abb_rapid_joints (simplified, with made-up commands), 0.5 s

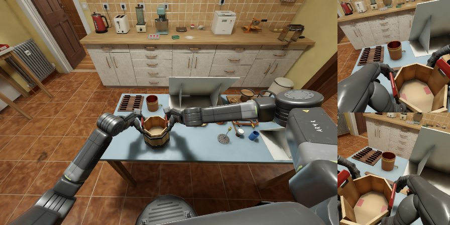R joints 79 40 -107 110 30 -49 113, 470 -63 131, 2 45 -90, 99 -11 -4, 69, tips 15 3 124, 24 88 125, 6 87 125, -10 40 66, -21 39 59. L joints 25 22 -33 109 25 -74 55, 474 65 133, 0 -45 -89, -100 -7 4, 67, tips 17 -5 124, 24 -87 125, 6 -87 125, -10 -40 66, -21 -39 60. Torso joints 381. Base. Head -8 48. Camera 66 -12 672, 66 -10 -74, -14 -99 0
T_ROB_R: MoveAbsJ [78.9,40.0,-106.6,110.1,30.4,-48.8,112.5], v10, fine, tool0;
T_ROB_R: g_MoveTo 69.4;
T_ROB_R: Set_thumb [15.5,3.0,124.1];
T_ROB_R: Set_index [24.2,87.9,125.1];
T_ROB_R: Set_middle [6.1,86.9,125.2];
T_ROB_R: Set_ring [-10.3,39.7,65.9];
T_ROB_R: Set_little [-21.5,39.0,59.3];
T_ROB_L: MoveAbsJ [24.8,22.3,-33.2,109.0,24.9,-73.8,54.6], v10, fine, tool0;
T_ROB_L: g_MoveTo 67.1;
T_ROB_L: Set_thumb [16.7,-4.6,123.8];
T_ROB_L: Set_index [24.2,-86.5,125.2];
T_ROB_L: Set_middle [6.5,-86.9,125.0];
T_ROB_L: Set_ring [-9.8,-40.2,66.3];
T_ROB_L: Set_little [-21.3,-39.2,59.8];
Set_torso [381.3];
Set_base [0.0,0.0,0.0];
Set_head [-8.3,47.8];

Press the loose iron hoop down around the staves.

T_ROB_R: MoveAbsJ [78.8,39.8,-106.4,110.6,30.4,-49.9,112.7], v20, fine, tool0;
T_ROB_R: g_MoveTo 52.3;
T_ROB_R: Set_thumb [14.9,11.5,124.3];
T_ROB_R: Set_index [23.3,86.1,126.1];
T_ROB_R: Set_middle [6.1,87.2,125.3];
T_ROB_R: Set_ring [-10.4,39.8,66.2];
T_ROB_R: Set_little [-21.1,39.0,59.6];
T_ROB_L: MoveAbsJ [23.7,22.2,-33.8,108.5,23.5,-72.3,54.6], v20, fine, tool0;
T_ROB_L: g_MoveTo 51.8;
T_ROB_L: Set_thumb [11.1,-10.1,124.6];
T_ROB_L: Set_index [23.3,-85.8,126.1];
T_ROB_L: Set_middle [6.5,-86.7,125.0];
T_ROB_L: Set_ring [-9.9,-40.2,66.6];
T_ROB_L: Set_little [-21.1,-39.2,60.1];
Set_torso [380.4];
Set_head [-8.4,47.8];
